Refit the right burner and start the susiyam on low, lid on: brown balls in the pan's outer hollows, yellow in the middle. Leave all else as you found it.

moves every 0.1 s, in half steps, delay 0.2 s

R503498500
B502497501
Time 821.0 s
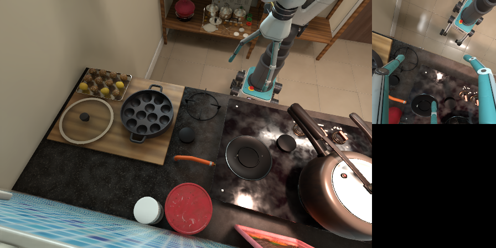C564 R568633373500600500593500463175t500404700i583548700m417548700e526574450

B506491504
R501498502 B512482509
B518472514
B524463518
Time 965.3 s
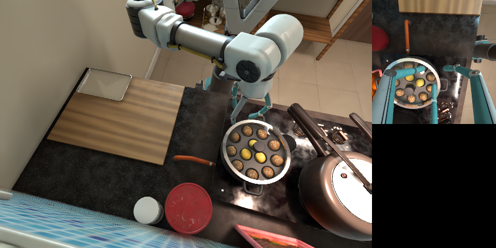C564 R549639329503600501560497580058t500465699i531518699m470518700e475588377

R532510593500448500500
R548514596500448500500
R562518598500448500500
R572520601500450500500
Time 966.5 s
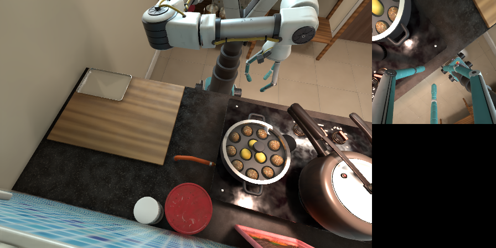C564 R580648369503600502479499598058t500465699i531518699m470518700e492593369

R632526489499450498500
R637526476499450498500
R639524467496450498500
R634524456496452498500
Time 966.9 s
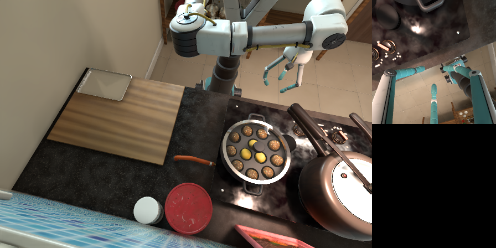C564 R601653368503600502452499588058t500465699i531518699m470518700e512595365

R625524441496454498500
R594522415499462498500
R560518391499470498500
R518514374
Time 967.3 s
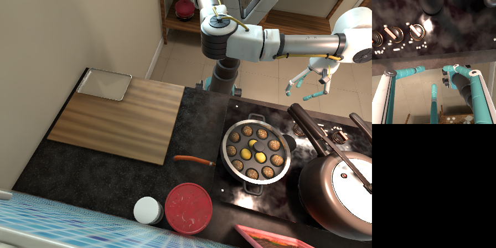C564 R621657359502600502431500572058t500465699i531518699m470518700e532595366

R488508369496490498500
R474504381
R471504400
R480512433
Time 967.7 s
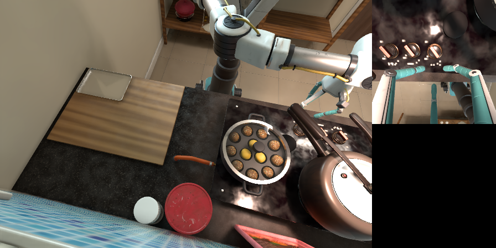C564 R623659341502600503426500567058t500465699i531518699m470518700e536596367

R488518462
R496516483
hold
R500502500
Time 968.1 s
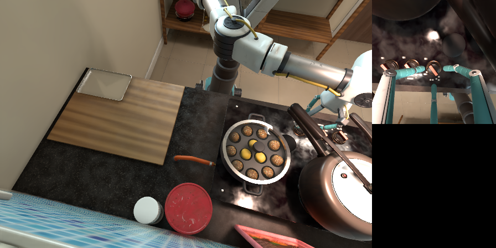C564 R619661330503600502425501566058t500465699i531518699m470518700e537596367

hold
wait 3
R501500504
hold
hold
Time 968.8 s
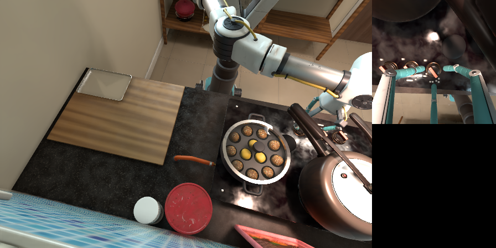C564 R619662329503600501425501566058t500465699i531518699m470518700e536597366

hold
R501506502
R501518502500500503500
R503532500
R504540502498500504500
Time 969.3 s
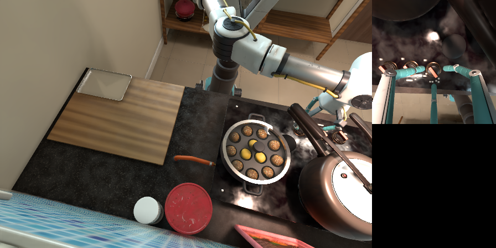C564 R619663329503600501425501566058t500465699i531518699m470518700e536597366

R504538502498500504500
R502530503t500503500i498499500m503498500
R501520502t500505500i496498500m505497500
Rt500505500i496498500
